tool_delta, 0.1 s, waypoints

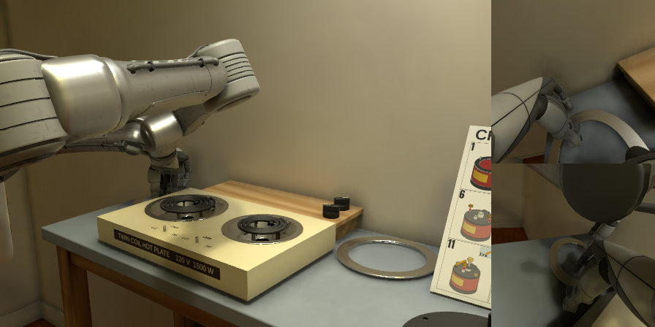R -230 391 1198, -13 99 -3, 6 4 100, 18, tips 16 27 122, 17 75 123, 7 47 81, -11 44 72. L -193 391 1334, 9 99 -9, -45 -4 -89, 17, tips 16 -27 122, 17 -74 124, 7 -47 80, -11 -43 71. Base. Camera 412, 0 23 97, 100 2 0

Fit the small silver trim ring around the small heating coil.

R500500507500500500501t500500500i500499500m500500500r500500500 L499500508500500502499t500500500i500499499m500500500r500500501 B500500500
